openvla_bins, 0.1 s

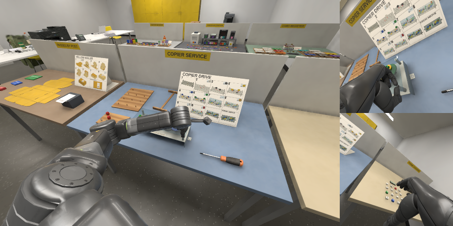R 576 289 218, 26 47 84, 50 -81 30, 96, tips 15 -12 123, 21 106 124, 4 106 125, -13 107 122, -28 104 102. L 69 107 653, 2 79 61, -10 61 -78, 0, tips 17 -35 106, 19 -53 107, 7 -44 68, -10 -41 60, -22 -40 54. Base. Head 37 38. Camera 597, -2 -77 -64

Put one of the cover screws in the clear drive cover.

128 128 128 128 128 128 255 128 128 128 128 128 128 128 128 128 128 128 128 128 128 128 128 128 128 128 131 130 0 128 129 129 128 127 129 128 128 128 128 128 128 128 128 128 128 128 128 128 128
